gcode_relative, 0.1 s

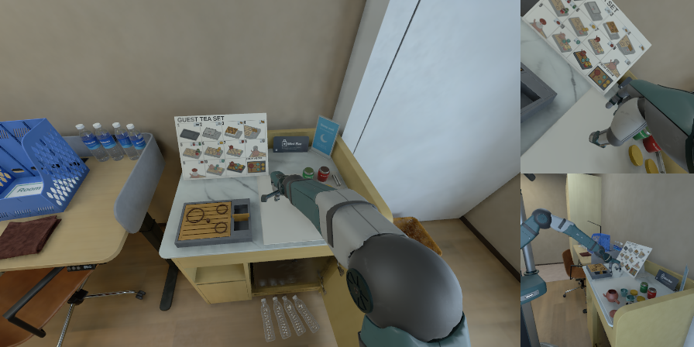R 285 657 93, 5 17 -98, 36 92 17, 38, tips 15 10 124, 15 82 125, 6 44 74. Base. Head 60 45. Camera -19 244 695, 35 62 -70, 87 -50 0

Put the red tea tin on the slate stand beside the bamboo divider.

G91 G1 X23.4 Y0.8 Z0.5 A-1.0 B-3.9 C1.7 S37.2
